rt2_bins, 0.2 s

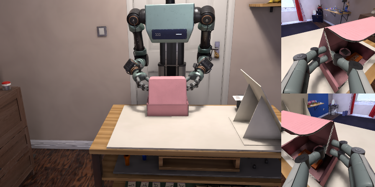R 470 -84 152, 71 60 -36, 65 -76 1, 1, tips 0 -6 144, 12 15 147, -12 11 145. L 448 131 152, 81 -45 -37, -49 -87 -1, 1, tips 0 9 145, 12 -12 147, -12 -7 146. Base. Camera 1881 166 592, -93 -20 -32, -20 98 -3

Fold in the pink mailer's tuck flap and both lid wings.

0 120 126 115 128 128 128 255 128 128 128 128 127 127 128 128 128 120 128 115 128 128 128 255 128 128 128 128 128 128 128 128 128 128 128 128
